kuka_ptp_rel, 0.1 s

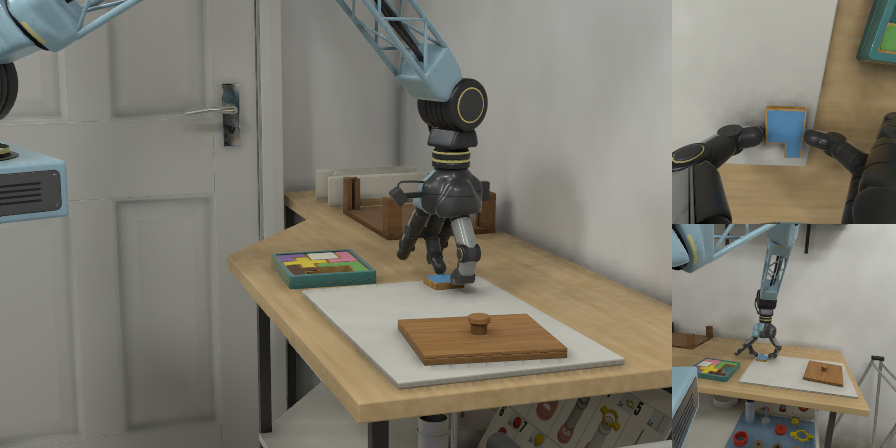R joints 44 55 32 92 144 -45 109, 734 -282 24, 1 2 -100, 28 96 2, 49, tips 0 -37 159, 30 125 157, 0 35 161, -30 124 157. Torso joints 504. Camera -336 -1556 438, 55 81 -19, 83 -56 -1

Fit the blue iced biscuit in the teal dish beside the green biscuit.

GRIP(44.6)
SET_thumb({thumb_x 0.0, thumb_y 4.0, thumb_z -1.4})
SET_middle({middle_x 0.0, middle_y -2.8, middle_z -0.9})
